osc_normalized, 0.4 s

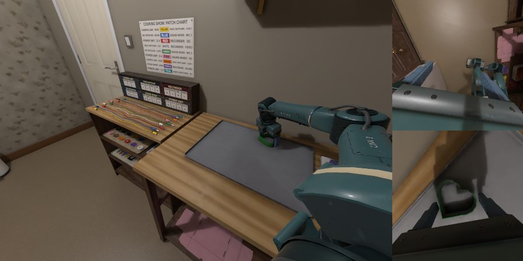R 417 -684 32, -6 -36 -93, -98 18 0, 92. L 333 434 296, 0 0 -100, 0 -100 0, 110. Base. Head -32 33. Camera 105 -47 474, 71 -44 -55, -53 -85 0

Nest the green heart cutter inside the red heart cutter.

[0.002, 0.002, -0.012, 0.000, 0.000, 0.000, -0.34, 0.000, 0.000, 0.000, 0.000, 0.000, 0.000, -1.00, 0.000, 0.000, 0.000, 0.000, 0.000]
